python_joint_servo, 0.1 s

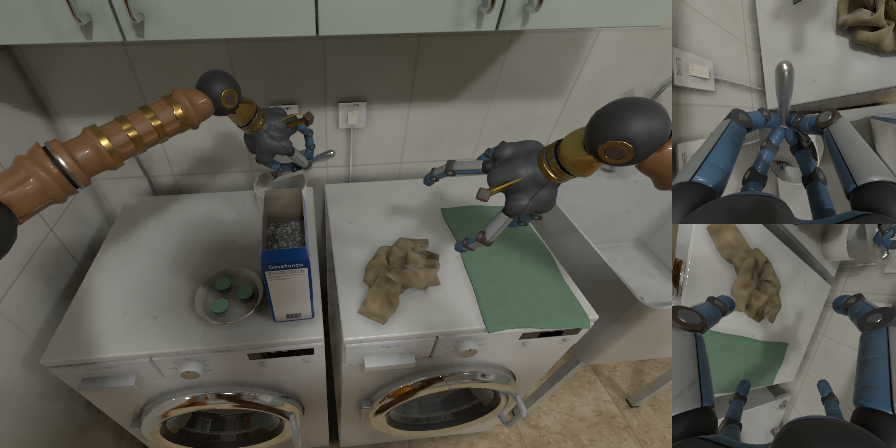R joints 82 83 -76 133 78 -72 72, 622 -329 272, 54 24 -81, 81 -42 42, 176, tips 0 -98 179, 98 0 179, 0 98 179, -98 0 179. L joints 32 84 -82 84 -94 58 -99, 877 4 221, 36 -51 -78, -85 -52 -6, 5, tips 0 17 177, 20 -1 178, 2 -8 178, -9 2 178. Torso joints 312. Camera 120 -9 711, 72 -7 -69, -9 -100 0
right.servo_j([1.436, 1.449, -1.331, 2.326, 1.358, -1.261, 1.264])
right.gripper.move(0.176)
right.move_thumb(0.000, -0.098, 0.179)
right.move_index(0.098, 0.000, 0.179)
right.move_middle(0.000, 0.098, 0.179)
right.move_ring(-0.098, 0.000, 0.179)
left.servo_j([0.557, 1.472, -1.437, 1.465, -1.648, 1.018, -1.731])
left.gripper.move(0.005)
left.move_thumb(0.000, 0.017, 0.177)
left.move_index(0.020, -0.001, 0.178)
left.move_middle(0.002, -0.008, 0.178)
left.move_ring(-0.009, 0.002, 0.178)
torso.move(0.312)

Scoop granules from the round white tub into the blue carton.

right.servo_j([1.437, 1.449, -1.331, 2.326, 1.358, -1.261, 1.264])
right.move_thumb(0.000, -0.098, 0.178)
left.servo_j([0.555, 1.473, -1.436, 1.463, -1.648, 1.020, -1.727])
left.gripper.move(0.000)
left.move_thumb(0.000, 0.007, 0.172)
left.move_index(0.003, 0.000, 0.168)
left.move_middle(0.000, 0.011, 0.166)
left.move_ring(0.011, 0.000, 0.165)
